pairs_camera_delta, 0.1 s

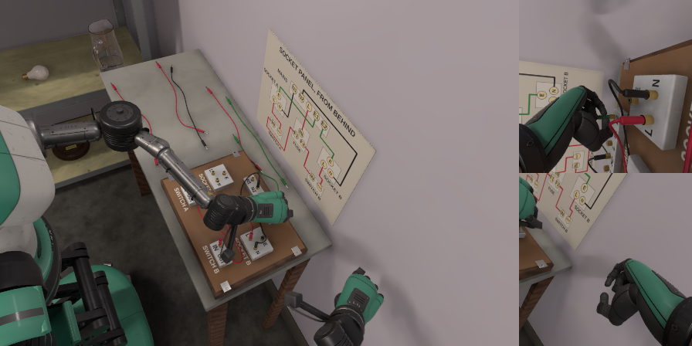R 194 260 804, 9 34 94, 59 -78 22, 5, tips 18 32 106, 18 61 107, 6 44 74, -10 40 66, -22 40 60. L 39 94 963, 11 -6 99, -99 -7 11, 0, tips 18 -37 106, 19 -57 107, 7 -43 68, -10 -40 61, -21 -40 55. Base. Camera 900, 10 -57 -82

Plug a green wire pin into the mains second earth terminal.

R: position x=+0 y=+0 z=+0 grip=+1 thumb thumb_x=+0 thumb_y=-1 thumb_z=-1 index index_x=+0 index_y=-1 index_z=+0 middle middle_x=-1 middle_y=+0 middle_z=+0 ring ring_x=+0 ring_y=+0 ring_z=+0 little little_x=+0 little_y=+0 little_z=+0 | L: position x=+1 y=-3 z=-10 rotation rx=-3.1 ry=+0.4 rz=+0.5 grip=+7 thumb thumb_x=+0 thumb_y=+6 thumb_z=+1 index index_x=-1 index_y=-6 index_z=+0 middle middle_x=+0 middle_y=+0 middle_z=+3 ring ring_x=+0 ring_y=+0 ring_z=+4 little little_x=+1 little_y=+1 little_z=+4 | base forward=+0 left=+0 turn_left=+0.0
